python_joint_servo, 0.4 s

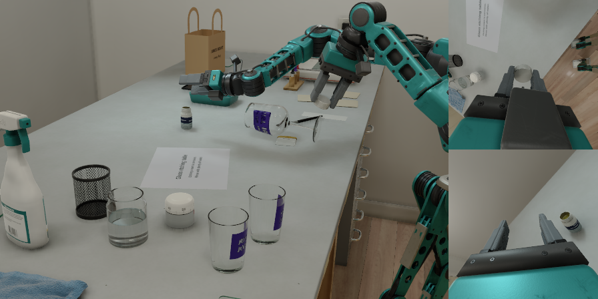R joints 99 57 -118 79 11 -70 -37, 630 -556 167, 62 -77 -13, -68 -44 -59, 64. L joints 82 -1 -45 79 -114 107 131, 491 -74 232, 19 -36 -91, -86 39 -33, 37. Torso joints 207. Camera 1206 875 557, -41 -84 -36, -90 43 1
right.servo_j([1.731, 0.988, -2.052, 1.375, 0.188, -1.213, -0.642])
right.gripper.move(0.064)
left.servo_j([1.426, -0.024, -0.791, 1.375, -1.994, 1.873, 2.279])
left.gripper.move(0.037)
torso.move(0.207)

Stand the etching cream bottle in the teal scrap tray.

right.servo_j([1.651, 0.801, -2.099, 1.064, 0.535, -1.397, -1.116])
left.servo_j([1.694, -0.093, -1.133, 0.999, -1.715, 1.926, 2.743])
left.gripper.move(0.032)
